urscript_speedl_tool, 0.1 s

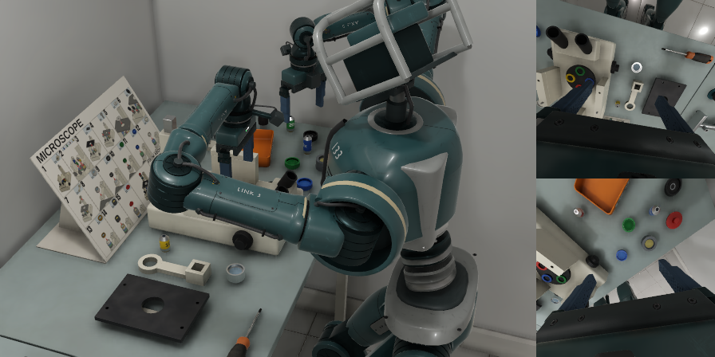R 76 945 1689, 0 100 -1, 73 1 68, 110. L -76 893 1336, 0 100 0, -34 0 -94, 110. Base. Camera 1161, -1 56 83, 100 1 0

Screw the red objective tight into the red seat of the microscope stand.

speedl(in_tool([0.022, 0.023, 0.103, 0.00, 0.00, 0.55]), a=5) # right
rq_move(0) # right
speedl(in_tool([0.000, 0.000, 0.000, 0.00, 0.00, 0.00]), a=5) # left
rq_move(0) # left
set_base([0.000, 0.000, 0.00])
